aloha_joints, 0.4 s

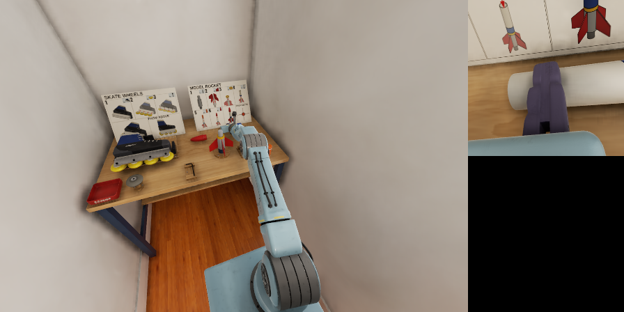R joints 10 71 0 50 -37 -26 -135, 928 -108 51, 97 8 -24, 9 -100 -1, 0. Torso joints 383. Camera 18 158 617, 70 -24 -67, -32 -95 0
[0.179, 1.239, -0.006, 0.872, -0.644, -0.446, -2.365, 0.00, 0.383]

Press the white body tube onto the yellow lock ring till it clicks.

[0.178, 1.208, -0.017, 0.942, -0.598, -0.477, -2.389, 0.00, 0.383]
